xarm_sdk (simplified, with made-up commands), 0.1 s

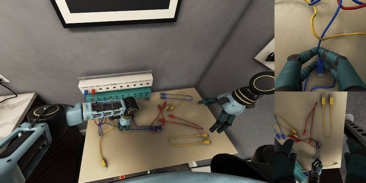R 282 -372 1021, 5 26 -97, -98 19 0, 112, tips 18 -66 131, 19 66 131, -19 66 131, -19 -66 131. L 388 40 808, -3 30 -95, 100 9 0, 0, tips 18 1 131, 19 -9 131, -19 -13 130, -19 13 130. Base. Camera 128 -15 1448, 63 -11 -77, -17 -99 0
right.set_servo_cartesian([281.8, -371.6, 1020.9, 179.8, 15.2, -100.7])
right.set_gripper_position(850)
right.move_thumb(18.5, -66.0, 131.0)
right.move_index(18.6, 66.0, 131.2)
right.move_middle(-18.6, 66.2, 131.3)
right.move_ring(-18.6, -66.1, 131.3)
left.set_servo_cartesian([387.8, 40.0, 807.9, -179.8, -17.7, 95.2])
left.set_gripper_position(0)
left.move_thumb(18.2, 1.2, 130.8)
left.move_index(18.6, -8.5, 131.1)
left.move_middle(-18.6, -12.8, 130.4)
left.move_ring(-18.6, 12.6, 130.2)
base.move(0.0, 0.0, 0.0)

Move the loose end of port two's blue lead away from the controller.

right.move_thumb(18.5, -65.7, 131.2)
right.move_index(18.6, 65.9, 131.4)
right.move_middle(-18.6, 66.2, 131.5)
right.move_ring(-18.6, -66.0, 131.3)
left.set_servo_cartesian([385.2, 41.7, 821.4, -179.7, -17.3, 92.2])
left.move_thumb(18.3, -26.0, 111.4)
left.move_index(18.6, 30.0, 101.3)
left.move_middle(-18.6, 24.3, 103.7)
left.move_ring(-18.6, -24.5, 103.6)
